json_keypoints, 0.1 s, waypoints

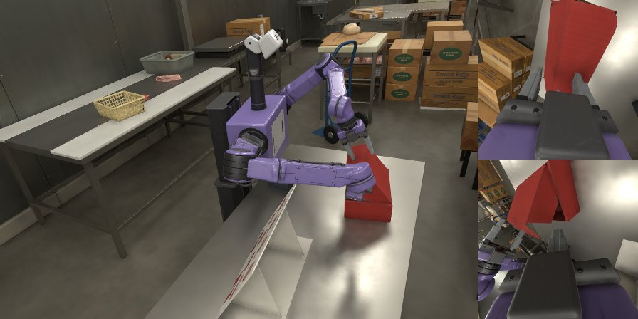R 468 -283 194, -3 71 -70, -15 -70 -70, 0. L 473 -73 221, 42 2 -91, -91 -4 -42, 62. Base. Camera 494 -1271 883, -36 80 -49, 93 34 -12
{"right": {"points": [471.3, -367.6, 278.9, 469.2, -275.5, 201.4, 466.3, -289.5, 187.4]}, "left": {"points": [422.7, -74.5, 329.8, 435.4, -74.2, 203.7, 509.8, -71.1, 237.8]}, "base": [0.0, 0.0, 0.000]}

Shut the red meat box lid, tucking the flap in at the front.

{"right": {"points": [471.4, -367.5, 279.0, 469.1, -275.4, 201.5, 466.5, -289.4, 187.5]}, "left": {"points": [413.9, -74.5, 296.6, 419.3, -74.7, 169.9, 495.6, -71.5, 199.7]}, "base": [0.3, 0.0, 0.001]}
